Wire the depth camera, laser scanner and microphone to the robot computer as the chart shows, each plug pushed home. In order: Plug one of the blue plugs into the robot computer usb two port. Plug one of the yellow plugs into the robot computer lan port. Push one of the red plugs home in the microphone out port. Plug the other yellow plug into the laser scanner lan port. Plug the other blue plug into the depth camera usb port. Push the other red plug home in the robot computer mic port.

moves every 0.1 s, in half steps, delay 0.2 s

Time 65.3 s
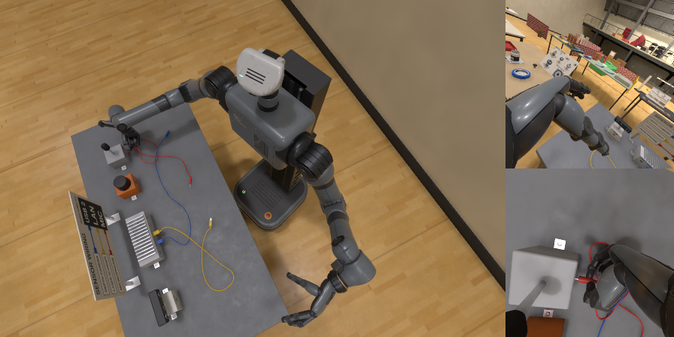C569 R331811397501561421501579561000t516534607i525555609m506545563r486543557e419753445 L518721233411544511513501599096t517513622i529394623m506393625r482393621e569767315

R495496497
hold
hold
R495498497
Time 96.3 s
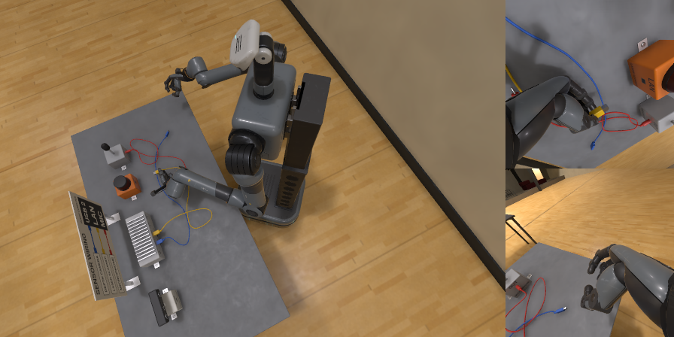C569 R386777457455568442434519573012t517526608i526565609m506544575r487540567e511758493 L376808365441517579496402518006t517467624i524442625m506447625r486458556e492773317

R440510430519476523500
R440512430519476523500
R439512428519476523500e443508469
R439512428519476523500e442504467
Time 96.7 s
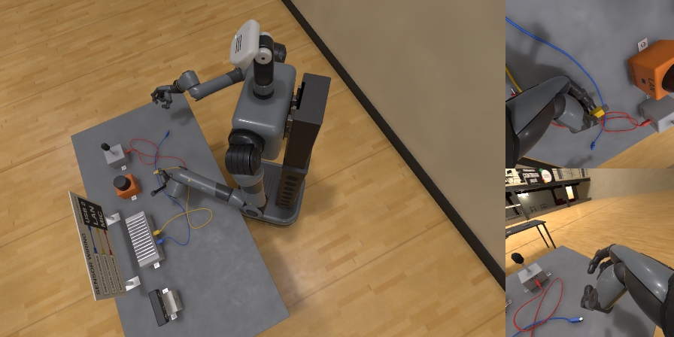C569 R373779442455569444420497560012t517526608i526565609m506544575r487540567e499762487 L376808366441517579496402518006t517467624i524442625m506447625r486458556e492773317

R439512431519476523500
R441512434519476523500
R444510435518476522500
R453510443515480519500
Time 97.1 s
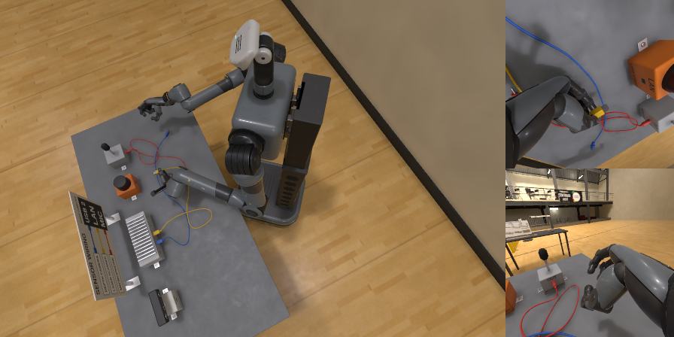C569 R359782426453570445413475542012t517526608i526565609m506544575r487540567e487763480 L376808365441517579496402518006t517467624i524442625m506447625r486458556e492773317

R462508456513484515500
R473506470509490511500
R483502483505494506500
R494500492
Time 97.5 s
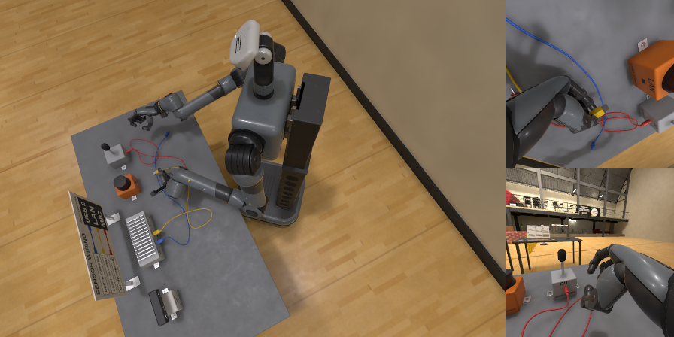C569 R350784415452570446412460526012t517526608i526565609m506544575r487540567e476763471 L375808365441517579496402518006t517467624i524442625m506447625r486458556e492773317

R499500498
hold
hold
hold
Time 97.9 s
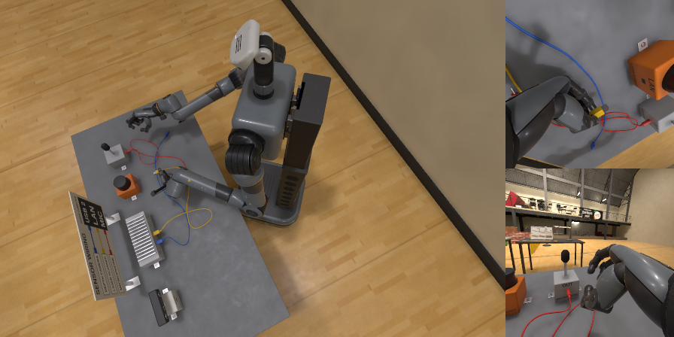C569 R348784413452570447413458523012t517526608i526565609m506544575r487540567e474762469 L376808365441517579496402518006t517467624i524442625m506447625r486458556e492773317

hold
hold
hold
hold
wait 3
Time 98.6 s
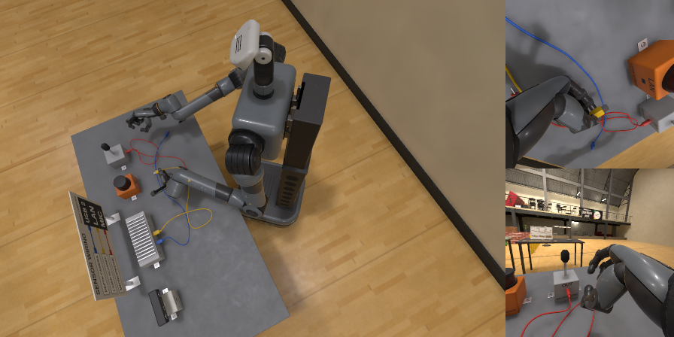C569 R348784414452570447413458524012t517526608i526565609m506544575r487540567e474762469 L376808365441517579496402518006t517467624i524442625m506447625r486458556e492773317

L488502495
L474504487
L458506480500498500500
L444508476
